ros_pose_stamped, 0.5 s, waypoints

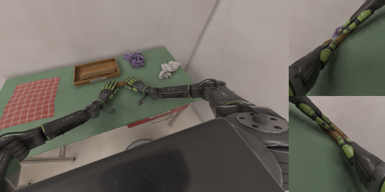R 530 -75 819, 42 24 -88, 76 44 48, 30, tips 55 104 74, 27 145 95, 4 154 102, -18 145 98, -40 123 85. L 525 80 820, 42 -23 -88, -76 44 -48, 30, tips 55 -104 75, 27 -146 94, 5 -152 103, -18 -146 94, -40 -123 85. Base. Head -18 58. Camera 87 -21 1433, 50 -16 -85, -31 -95 0
right_pose: {position: {x: 0.5302, y: -0.0755, z: 0.8194}, orientation: {x: 0.484, y: 0.839, z: 0.213, w: 0.126}}
right_gripper: {position: 0.0304}
right_thumb: {thumb_x: 0.0552, thumb_y: 0.1038, thumb_z: 0.0741}
right_index: {index_x: 0.0266, index_y: 0.1448, index_z: 0.0951}
right_middle: {middle_x: 0.0042, middle_y: 0.1536, middle_z: 0.1016}
right_ring: {ring_x: -0.0178, ring_y: 0.1449, ring_z: 0.0977}
right_little: {little_x: -0.0403, little_y: 0.1232, little_z: 0.0851}
left_pose: {position: {x: 0.5246, y: 0.0803, z: 0.8198}, orientation: {x: -0.487, y: 0.838, z: -0.211, w: 0.127}}
left_gripper: {position: 0.0303}
left_thumb: {thumb_x: 0.0552, thumb_y: -0.1038, thumb_z: 0.0746}
left_index: {index_x: 0.0265, index_y: -0.1457, index_z: 0.0944}
left_middle: {middle_x: 0.0047, middle_y: -0.1525, middle_z: 0.1030}
left_ring: {ring_x: -0.0181, ring_y: -0.1461, ring_z: 0.0941}
left_little: {little_x: -0.0398, little_y: -0.1226, little_z: 0.0851}
base: {forward: 0.0000, left: 0.0000, turn_left: 0.000}
head: {pan: -0.313, tilt: 1.012}

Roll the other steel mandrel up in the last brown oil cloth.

right_pose: {position: {x: 0.5438, y: -0.0758, z: 0.8151}, orientation: {x: 0.484, y: 0.841, z: 0.207, w: 0.123}}
right_gripper: {position: 0.0267}
right_thumb: {thumb_x: 0.0552, thumb_y: 0.1037, thumb_z: 0.0742}
right_index: {index_x: 0.0266, index_y: 0.1378, index_z: 0.1031}
right_middle: {middle_x: 0.0042, middle_y: 0.1535, middle_z: 0.1017}
right_ring: {ring_x: -0.0180, ring_y: 0.1455, ring_z: 0.0972}
right_little: {little_x: -0.0403, little_y: 0.1225, little_z: 0.0857}
left_pose: {position: {x: 0.5385, y: 0.0812, z: 0.8152}, orientation: {x: -0.488, y: 0.840, z: -0.202, w: 0.123}}
left_gripper: {position: 0.0297}
left_thumb: {thumb_x: 0.0555, thumb_y: -0.1034, thumb_z: 0.0742}
left_index: {index_x: 0.0277, index_y: -0.1437, index_z: 0.0943}
left_middle: {middle_x: 0.0047, middle_y: -0.1535, middle_z: 0.1020}
left_ring: {ring_x: -0.0177, ring_y: -0.1446, ring_z: 0.0972}
left_little: {little_x: -0.0397, little_y: -0.1225, little_z: 0.0852}
head: {pan: -0.311, tilt: 1.012}
